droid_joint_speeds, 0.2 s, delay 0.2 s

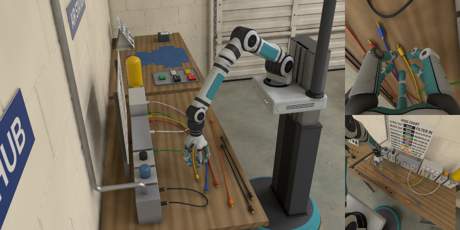R joints -31 49 89 6 38 108, 575 333 99, 3 9 -100, 16 -98 -8, 44, tips 0 -30 146, 29 -9 147, 18 25 147, -18 24 147, -29 -9 147. Torso joints 774. Base. Camera 805 1659 1118, -9 -87 -49, -99 13 -5

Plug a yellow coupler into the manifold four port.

[0.02, 0.08, 0.03, 0.09, -0.14, 0.05, 0.72, 0.000, 0.000, 0.000, 0.000, 0.000, 0.000, 0.000, 0.000, 0.000, 0.000, 0.000, 0.000, 0.000, 0.000, 0.000, 0.000, 0.000, 0.000, 0.00]
